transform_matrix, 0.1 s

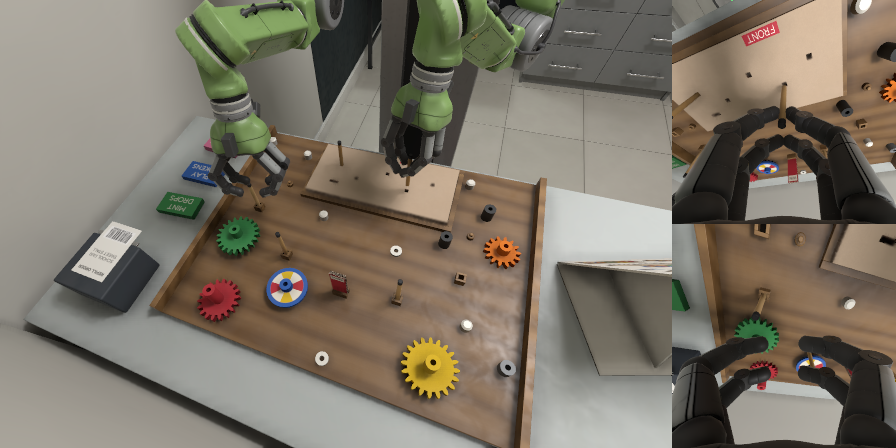R 541 -198 121, 25 7 -97, -26 97 0, 29, tips 18 -23 131, 18 22 130, -18 23 130, -18 -23 130. L 407 51 126, 24 -9 -97, 34 94 0, 4, tips 18 8 147, 18 -12 147, -18 -7 146, -18 7 146. Base. Camera 838 122 596, -48 -26 -84, -35 93 -9
right matrix: -0.934 -0.259 0.248 0.541 -0.249 0.966 0.070 -0.198 -0.257 0.003 -0.966 0.121; gripper: 0.029; thumb: 0.018 -0.023 0.131; index: 0.018 0.022 0.130; middle: -0.018 0.023 0.130; ring: -0.018 -0.023 0.130
left matrix: -0.909 0.340 0.242 0.407 0.328 0.941 -0.090 0.051 -0.258 -0.002 -0.966 0.126; gripper: 0.004; thumb: 0.018 0.008 0.147; index: 0.018 -0.012 0.147; middle: -0.018 -0.007 0.146; ring: -0.018 0.007 0.146
base: 0.000 0.000 0.000

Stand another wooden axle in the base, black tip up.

right matrix: -0.963 -0.052 0.263 0.537 -0.050 0.999 0.014 -0.227 -0.264 0.000 -0.965 0.113; thumb: 0.018 -0.022 0.131; index: 0.018 0.023 0.130; middle: -0.018 0.022 0.130
left gripper: 0.000; thumb: 0.018 0.003 0.145; index: 0.018 -0.005 0.145; middle: -0.018 -0.004 0.145; ring: -0.018 0.004 0.145
